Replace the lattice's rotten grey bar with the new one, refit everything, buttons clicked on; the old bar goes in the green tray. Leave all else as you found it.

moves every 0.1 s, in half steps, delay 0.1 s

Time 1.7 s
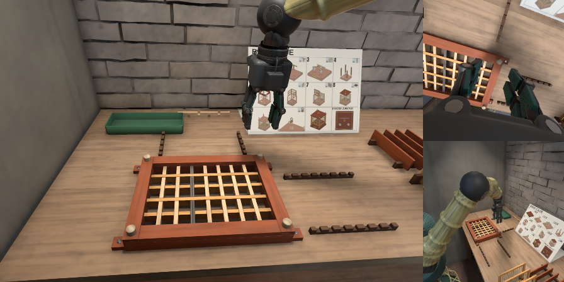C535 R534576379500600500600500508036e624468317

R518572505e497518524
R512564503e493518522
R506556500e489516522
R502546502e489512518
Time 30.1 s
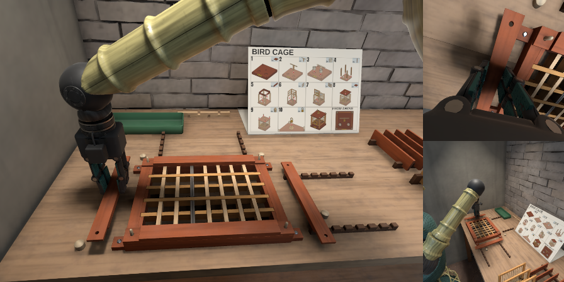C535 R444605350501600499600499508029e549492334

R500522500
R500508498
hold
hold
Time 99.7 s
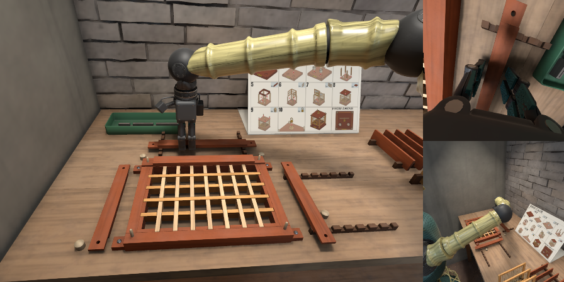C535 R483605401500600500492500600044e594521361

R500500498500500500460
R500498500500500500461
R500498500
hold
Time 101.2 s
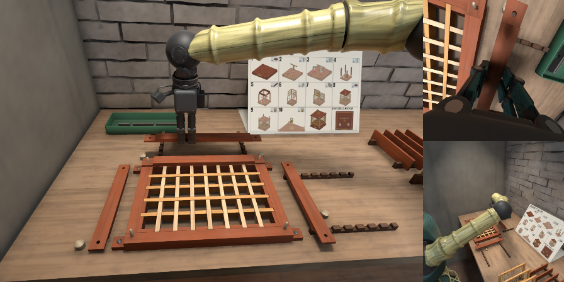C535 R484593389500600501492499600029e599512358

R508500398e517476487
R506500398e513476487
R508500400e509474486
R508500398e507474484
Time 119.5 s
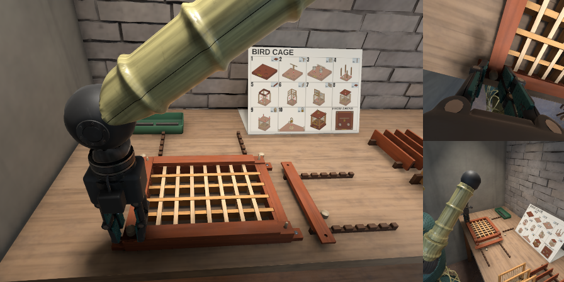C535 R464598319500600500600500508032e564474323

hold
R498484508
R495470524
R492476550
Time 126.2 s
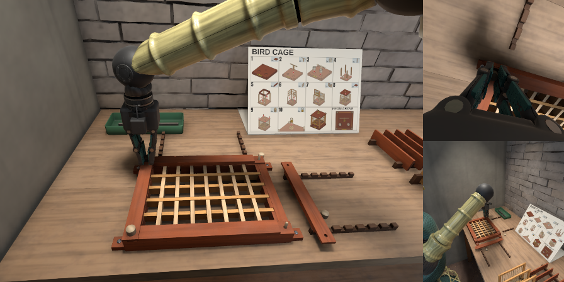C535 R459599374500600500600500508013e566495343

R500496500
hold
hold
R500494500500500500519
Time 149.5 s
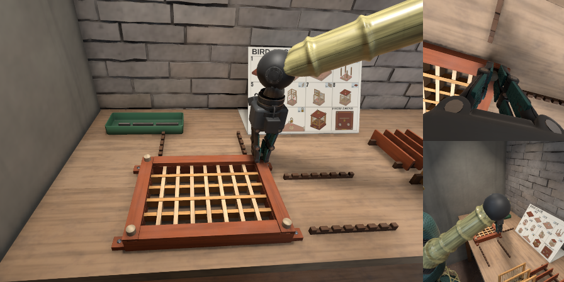C535 R537599380501600500600499509013e634488335

R500508500
R500502500
R500498500
R500496500
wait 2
R500494500500500500519
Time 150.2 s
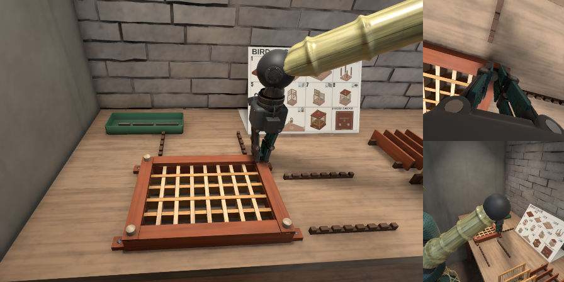C535 R537599380501600500600499508013e634488335

hold
hold
hold
R498502500
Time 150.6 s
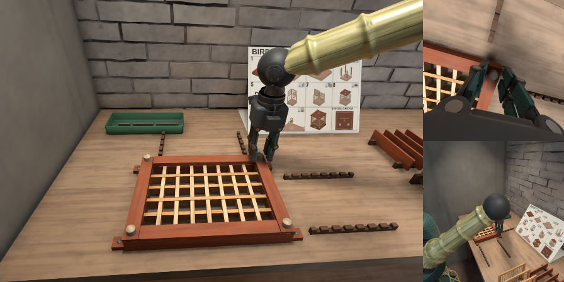C535 R537598380500600500600500508032e635487334

hold
hold
hold
R500480500e510500494
R500458500500500500540e515494487
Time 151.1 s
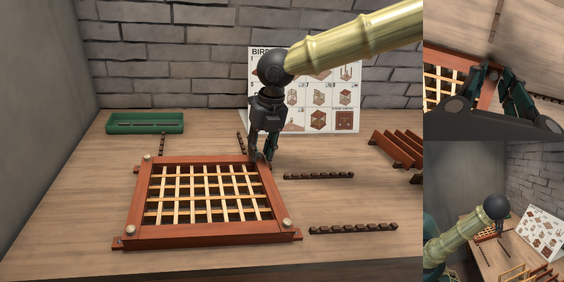C535 R536598380501600500600499508032e635487334

R500436498500500500540e515484479
R498420498500500500540e513476475
R500416500500500500540e513476473
R500420500500500500540e511478474
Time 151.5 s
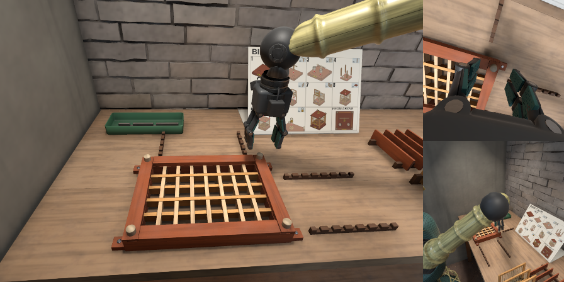C535 R536583380500600500600500508076e638483329

R500438500e507484480
R498456500
R498480500
hold
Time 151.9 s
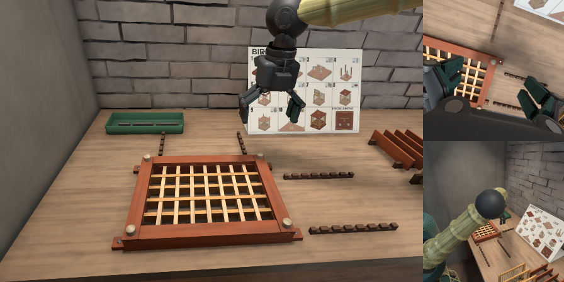C535 R536571380500600500600500509112e639480325

hold
hold
hold
hold
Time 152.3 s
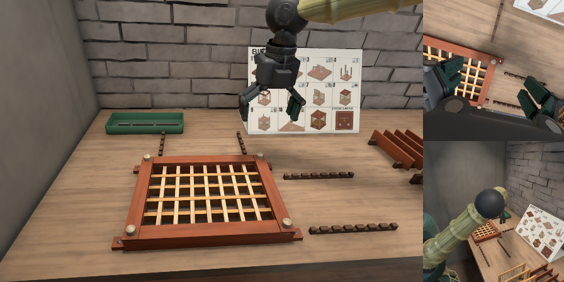C535 R536571380500600500600500508112e639480325

hold
hold
hold
hold
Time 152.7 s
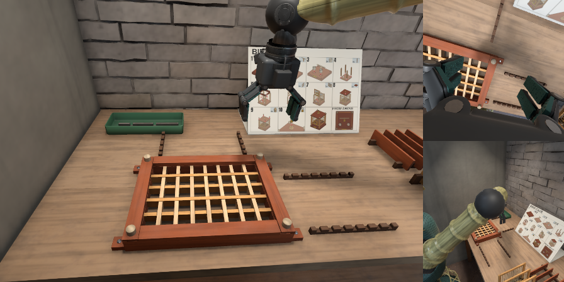C535 R536571380500600500600500508112e639480325

done
